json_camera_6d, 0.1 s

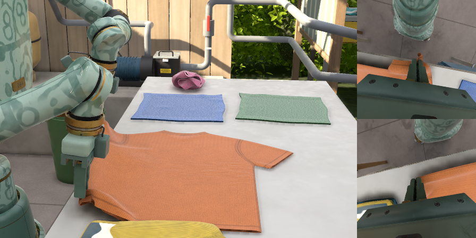R -183 133 904, -11 94 33, 10 -32 94, 3. L -213 -4 1209, -20 92 33, 11 -32 94, 3. Base. Camera 1269, 0 -94 -33
{"right": {"position": [-0.183, 0.133, 0.904], "rotation": [-0.988, -0.141, 0.061, 0.103, -0.318, 0.942], "gripper": 0.003}, "left": {"position": [-0.213, -0.004, 1.209], "rotation": [-0.973, -0.228, 0.038, 0.111, -0.316, 0.942], "gripper": 0.003}, "base": [0.000, 0.000, 0.000]}

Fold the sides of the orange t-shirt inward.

{"right": {"position": [-0.176, 0.124, 0.898], "rotation": [-0.994, -0.067, 0.087, 0.104, -0.318, 0.943], "gripper": 0.001}, "left": {"position": [-0.196, -0.026, 1.199], "rotation": [-0.987, -0.147, 0.068, 0.112, -0.317, 0.942], "gripper": 0.001}, "base": [0.000, 0.000, 0.000]}
